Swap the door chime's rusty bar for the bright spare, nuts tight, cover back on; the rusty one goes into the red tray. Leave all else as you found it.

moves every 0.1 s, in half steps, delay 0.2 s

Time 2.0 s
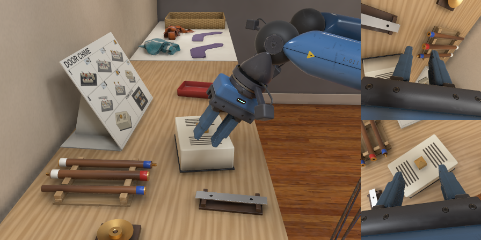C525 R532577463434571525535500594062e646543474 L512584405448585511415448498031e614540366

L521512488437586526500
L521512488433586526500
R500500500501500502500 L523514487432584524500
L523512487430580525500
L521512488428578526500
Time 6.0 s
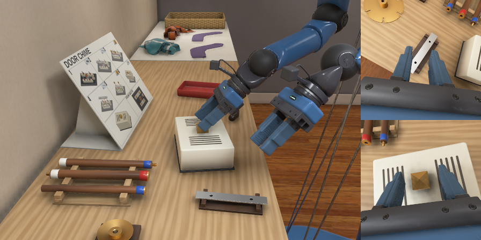C525 R512606469429571495493500600062e614543521 L540590407432571480472500596031e658533411

hold
R500500500500500500460
R500500500500500500460
R501500502500500500460
hold
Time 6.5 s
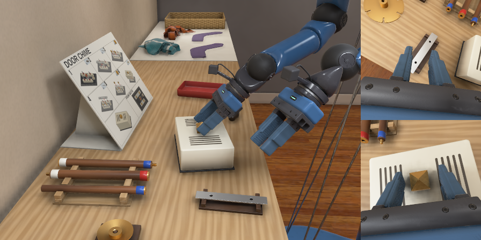C525 R512608469430571495492500600062e613543520 L540590407432571480472500596031e658533411

R500500500500500500460
R501500502500500500467
hold
hold
hold
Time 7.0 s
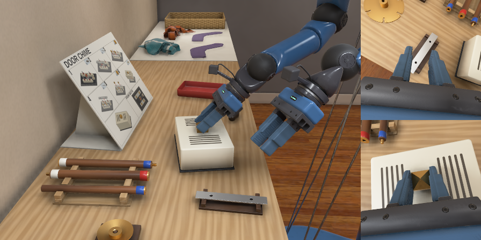C525 R512608468430571494492500600031e613543520 L540590407432571480472500596031e658533411

hold
R499478503
R500454504
R498426505
R498412514501502502500
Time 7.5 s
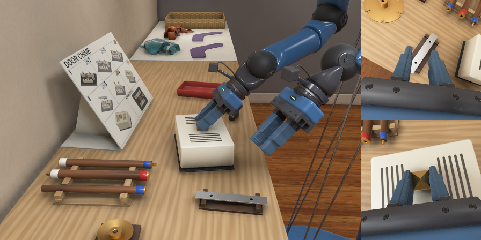C525 R512605469430571494492501600031e613543520 L540590407432571480472500596031e658533411

R488434550501508502500
R475468586500514500500
R473490605500516500500
R472496607501518502500
R471498610501518502500
